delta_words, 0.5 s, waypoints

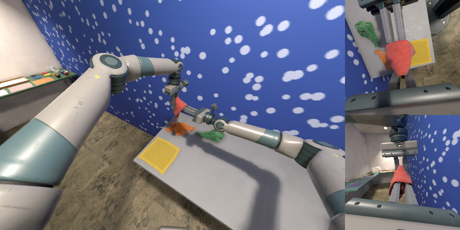R 56 431 590, -79 0 62, 60 22 77, 14. L 11 456 622, 0 100 0, -62 0 -78, 14. Base. Head 3 40. Camera 853, 0 65 76, 100 0 0

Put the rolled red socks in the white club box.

R right 3 near 4 tipaway 0 open 1 L left 1 away 1 tipaway 0 close 6 B500500500 E500500
